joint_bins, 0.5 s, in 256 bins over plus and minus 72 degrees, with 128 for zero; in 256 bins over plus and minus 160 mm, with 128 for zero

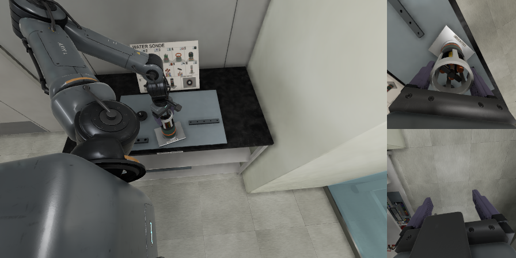R joints 4 1 7 96 1 -100 -8, 454 -299 837, 0 0 -100, 0 -100 0, 94. L joints 62 123 -99 130 -55 -9 -138, 128 532 968, 0 1 -100, -78 -63 0, 76. Torso joints 506. Base. Head 78 60. Camera 173 66 1623, 10 49 -87, 98 -21 0

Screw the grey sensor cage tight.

128 128 128 128 128 128 128 255 128 130 130 129 126 129 131 255 128 128 128 128 128 128
